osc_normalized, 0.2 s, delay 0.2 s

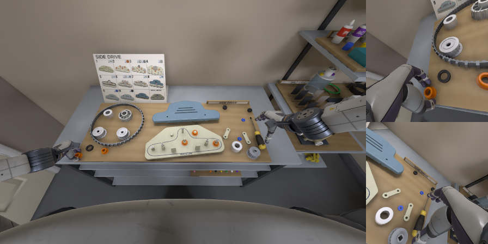R 448 -360 162, 0 0 -100, 100 0 0, 96, tips 15 -12 123, 21 106 124, 4 106 125, -13 107 122, -28 104 102. L 382 532 30, -1 0 -100, -87 -50 1, 36, tips 15 -21 124, 23 -72 125, 6 -72 125, -10 -40 66, -22 -39 60. Base. Head 0 54. Camera 123 0 674, 58 0 -81, 0 -100 0

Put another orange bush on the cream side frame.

[0.000, 0.000, 0.000, 0.000, 0.000, 0.000, -1.00, 0.000, 0.000, 0.000, 0.000, 0.000, 0.000, 0.000, 0.000, 0.000, 0.000, 0.000, 0.000, 0.000, 0.000, 0.000, 0.000, 0.000, 0.000, 0.000, 0.000, 0.000, 0.56, 0.001, -0.022, 0.000, 0.000, 0.021, 0.000, 0.000, 0.021, 0.000, 0.000, 0.000, 0.000, 0.000, 0.000, 0.000, 0.000, 0.000, 0.000, 0.000, 0.000]
